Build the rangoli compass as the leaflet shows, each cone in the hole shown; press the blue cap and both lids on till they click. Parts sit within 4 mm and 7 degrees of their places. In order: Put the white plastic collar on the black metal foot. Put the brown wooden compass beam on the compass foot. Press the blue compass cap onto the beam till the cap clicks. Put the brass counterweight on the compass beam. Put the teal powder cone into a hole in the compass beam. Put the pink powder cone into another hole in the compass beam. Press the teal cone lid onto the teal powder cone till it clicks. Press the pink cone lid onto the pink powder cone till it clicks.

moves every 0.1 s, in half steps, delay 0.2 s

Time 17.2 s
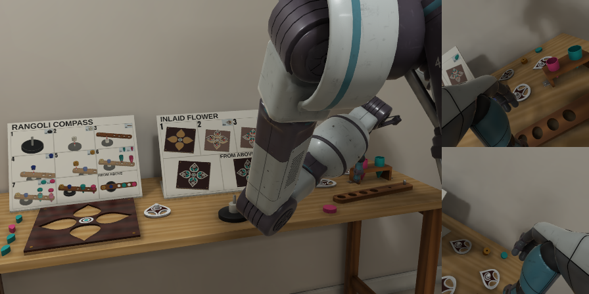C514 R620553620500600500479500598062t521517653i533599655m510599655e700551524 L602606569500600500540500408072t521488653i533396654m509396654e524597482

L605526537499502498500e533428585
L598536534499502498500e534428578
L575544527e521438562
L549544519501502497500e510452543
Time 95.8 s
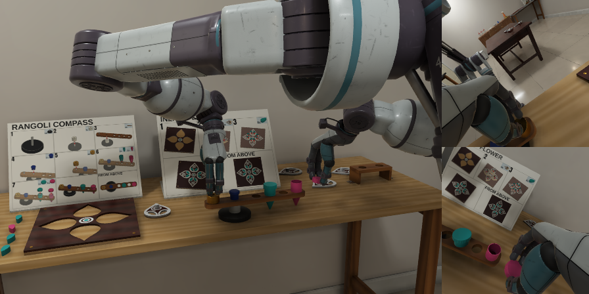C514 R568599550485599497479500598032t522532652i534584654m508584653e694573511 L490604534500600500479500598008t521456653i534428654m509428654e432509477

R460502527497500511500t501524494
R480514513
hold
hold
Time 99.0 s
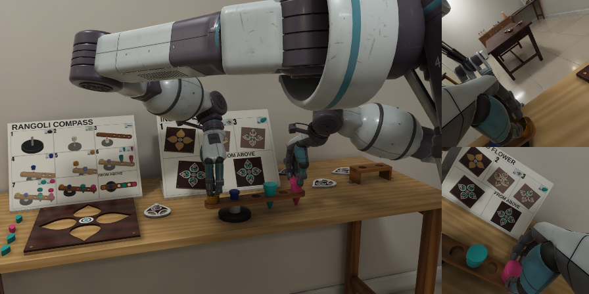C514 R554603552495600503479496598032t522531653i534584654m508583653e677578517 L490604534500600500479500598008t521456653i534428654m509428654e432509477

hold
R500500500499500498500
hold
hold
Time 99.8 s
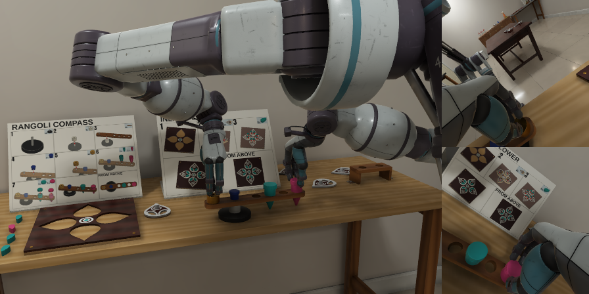C514 R554604552501600504479496598032t522531653i534584654m508583653e673578519 L490604534500600500479500598008t521456653i534428654m509428654e432509477

R500508500 L500512500
R500508500 L500514500
R500510500 L500518500
R500512500 L500522500t501501500
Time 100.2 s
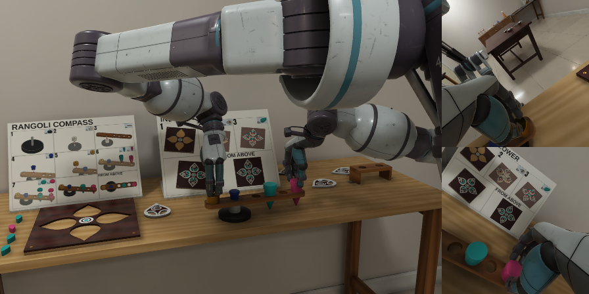C514 R554604552501600504479497598032t522531653i534584654m508583653e673578519 L490604534500600500479500598007t521455653i534428654m509428654e432509477

R498514501 L500526500
R499516503 L500530500t501501501i500499501
Lt501501501
L498530501
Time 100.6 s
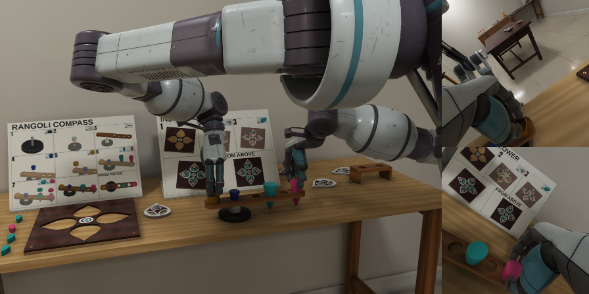C514 R554605552500600504479496598031t522532653i534584654m508583653e673578518 L490604533500600501479499598008t521456653i534429654m509428654e432510477

Li500498501
hold
L498530501t501503501i500496501m500498501
R499508503 L498522501t501505501i500494501m500497501
R499504503 L498514501t501506501i500493501m500497500
R499498503t501523494i498488497 L498506501i500492501e500496500
R499494503 L500492500t502507501e497488499
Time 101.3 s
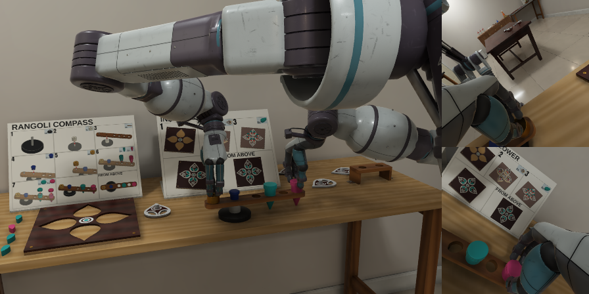C514 R554605552500600504479496598031t522532653i534584654m508583652e673578518 L490604533499600501480499598008t521456653i533429654m509427655e432510477

R499496503e499492510 L499462498t502510501i500494500m500496500e493478493
R498498504t500518496i499491498m500490497e500492507 L495428496t500508500i500496499m500493500e488470484
Rt500506499i500497499m500497499 L482404485t499508499i500494499m500491500e479458466
Rt501500500i500501500m500501500 L469402468t499507499i500492500m500490500e472458451
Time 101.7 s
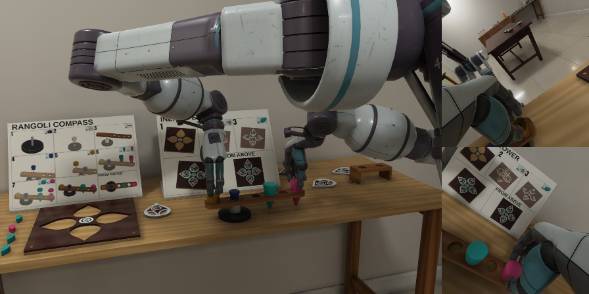C514 R554605552501600503479497598032t522531653i533583654m508583653e673578519 L490602533500600500479500598020t522462654i533421655m509424654e431508477

Rt501500500 L451408455497500499500i500494500e467462434
R500500500t500500499i500501500m500501500 L443420448e467470427
Ri500501500m500501500 L445458452e472484431
Rt500498500i500503500m500503500 L456492459497500499500e480498449
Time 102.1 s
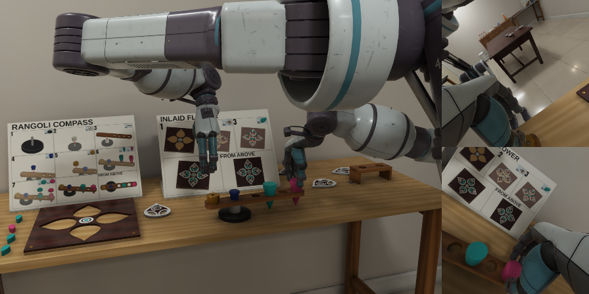C514 R554604553501600504479497598035t522529653i533585654m509585653e673577520 L484582528500600501479500598038t521471653i533413654m509413654e425499467

Rt500494500i500507500m500507500 L475506478
Rm500507501
Rt499496500m500504501
R500496500m500502501 L500500500
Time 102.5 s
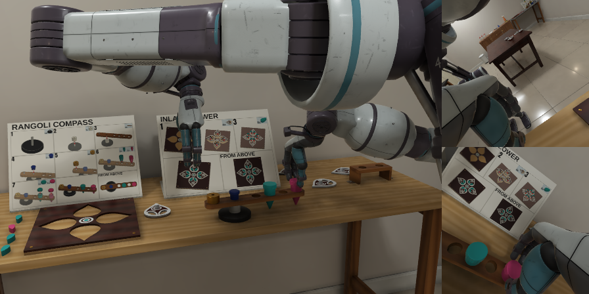C514 R554604553501600504479497598041t522527653i533588654m509588653e673577520 L475577520501600500479500598040t521472653i533412654m509412654e421498456

R502468499497500499500t500496501i500504501m500504501
R503434501t500495500i500506500m500506500 L499502498
R514408503i500505500e499466529
R532404506497500499500e512458530
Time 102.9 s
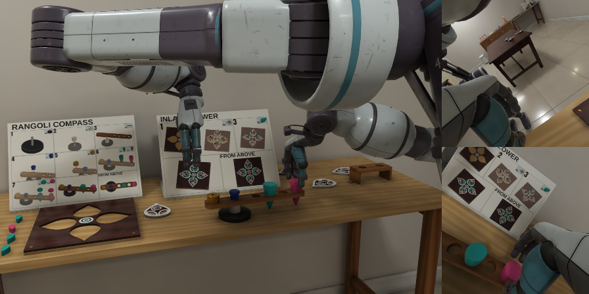C514 R554602553501600503479497598051t521522653i534593654m509593654e673577520 L475577520501600499479501598040t521472653i533412654m509412654e421498456

R554406512496500500500e532456522
R569422514493500500500e549462512
R567454513e557470498
R556486511
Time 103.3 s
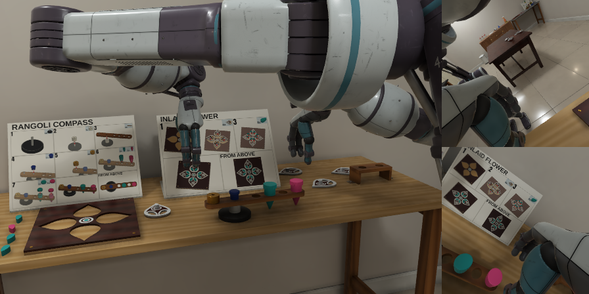C514 R560583554500600502479499598060t521518653i534598654m509598654e675569526 L475577520501600499479501598040t521472653i533412654m509412654e421498456

R532502506
hold
hold
hold
